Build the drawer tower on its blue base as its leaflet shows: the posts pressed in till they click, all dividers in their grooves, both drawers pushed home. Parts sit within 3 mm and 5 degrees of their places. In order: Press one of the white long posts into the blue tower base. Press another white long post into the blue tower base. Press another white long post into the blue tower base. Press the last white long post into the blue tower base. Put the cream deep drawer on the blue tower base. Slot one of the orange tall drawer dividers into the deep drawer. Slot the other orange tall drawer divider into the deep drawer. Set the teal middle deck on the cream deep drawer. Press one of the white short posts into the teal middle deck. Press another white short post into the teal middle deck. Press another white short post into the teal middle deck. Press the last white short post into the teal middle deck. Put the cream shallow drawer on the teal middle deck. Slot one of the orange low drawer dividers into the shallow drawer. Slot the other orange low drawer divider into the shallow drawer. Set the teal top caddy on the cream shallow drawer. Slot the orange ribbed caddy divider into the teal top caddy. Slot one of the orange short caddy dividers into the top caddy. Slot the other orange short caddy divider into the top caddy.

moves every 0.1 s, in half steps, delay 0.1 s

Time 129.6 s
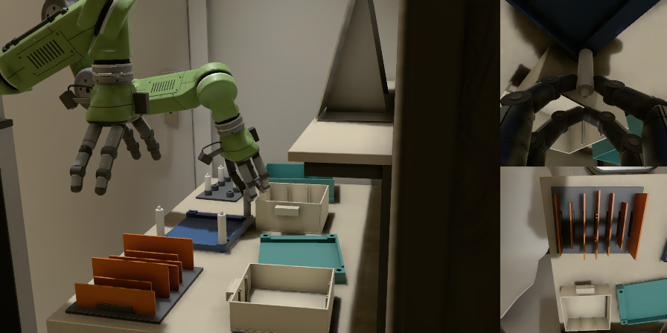C515 R448565470500600500524500597126t518399627i518602629m482602629r482398629e381526497 L501597557531594516456499590008t518513646i518489645m482495645r482505645e416542585

L494522503
L496512504
L497502503
L499496501
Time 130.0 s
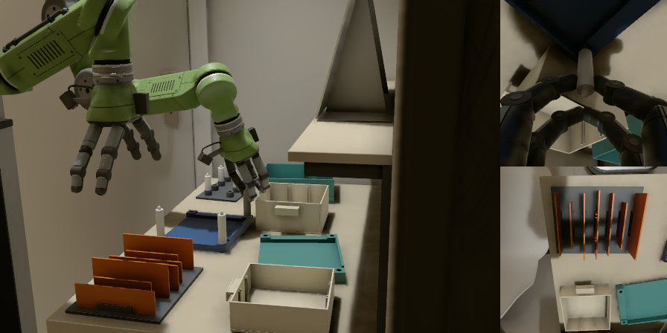C515 R449565470500600500524500597126t518399627i518602629m482602629r482398629e381526497 L501597557530594516456498590008t518513646i518489646m482495645r482505645e416543585

L499492501
L499490501
L499490501
hold
